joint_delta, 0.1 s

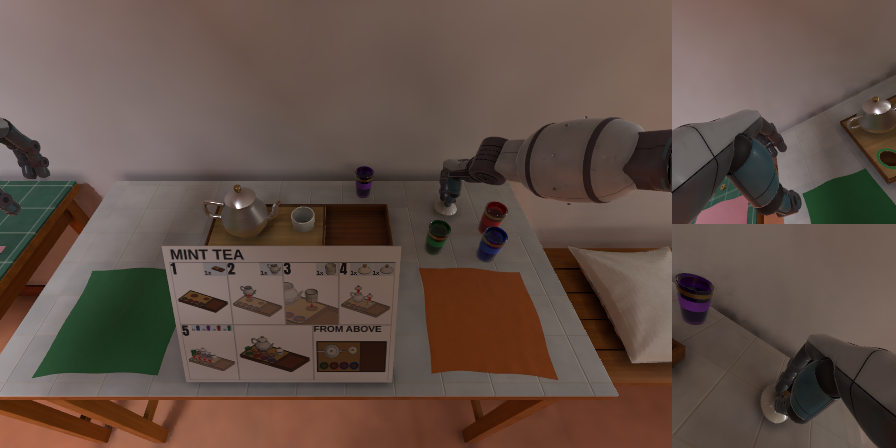R joints 97 44 -120 78 53 -31 64, 830 -326 51, 0 0 -100, 100 0 0, 6, tips 21 42 153, 29 66 154, 6 71 155. L joints 91 94 -79 118 70 -59 37, 557 537 343, -1 -1 -100, -99 -13 1, 70, tips 22 -13 154, 30 -103 154, 6 -103 154. Torso joints 548. Base. Head 0 49. Camera 134 0 725, 66 0 -75, 0 -100 0

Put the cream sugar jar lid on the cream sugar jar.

R502502501504499497501494t501513496i500493498m501494498 Lt500500500i500501500m500500500 B500500500
